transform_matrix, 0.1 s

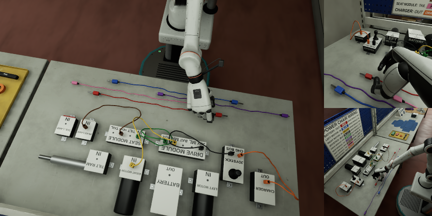R 582 233 897, -3 50 -86, 100 6 0, 13, tips 24 42 155, 24 91 157, 9 62 105, -14 57 94, -30 55 85. Base. Camera 968 47 1790, -37 -6 -93, -18 98 1
matrix: -0.048 0.998 -0.032 0.582 0.862 0.057 0.504 0.233 0.505 -0.004 -0.863 0.897; gripper: 0.013; thumb: 0.024 0.042 0.155; index: 0.024 0.091 0.157; middle: 0.009 0.062 0.105; ring: -0.014 0.057 0.094; little: -0.030 0.055 0.085
base: 0.000 0.000 0.000

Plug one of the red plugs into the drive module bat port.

matrix: -0.044 0.999 -0.030 0.582 0.862 0.053 0.504 0.236 0.505 -0.004 -0.863 0.896; ring: -0.014 0.057 0.093; little: -0.030 0.056 0.084
